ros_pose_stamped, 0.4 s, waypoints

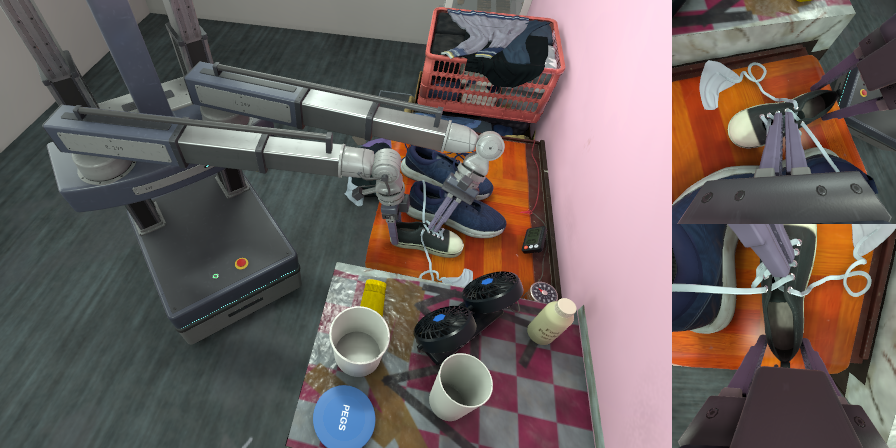R 569 414 33, 15 14 -98, 69 -72 0, 49. L 627 489 70, 9 -57 -82, -85 -47 24, 3. Camera 1034 -57 912, -52 31 -80, 53 85 -1
right_pose: {position: {x: 0.5694, y: 0.4137, z: 0.0325}, orientation: {x: -0.923, y: -0.371, z: -0.097, w: 0.039}}
right_gripper: {position: 0.0488}
left_pose: {position: {x: 0.6273, y: 0.4885, z: 0.0702}, orientation: {x: 0.839, y: -0.454, z: 0.181, w: 0.240}}
left_gripper: {position: 0.0033}

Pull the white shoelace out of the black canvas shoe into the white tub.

right_pose: {position: {x: 0.5692, y: 0.4131, z: 0.0324}, orientation: {x: -0.924, y: -0.369, z: -0.095, w: 0.040}}
right_gripper: {position: 0.0413}
left_pose: {position: {x: 0.6230, y: 0.5069, z: 0.0807}, orientation: {x: 0.825, y: -0.453, z: 0.220, w: 0.259}}
left_gripper: {position: 0.0000}
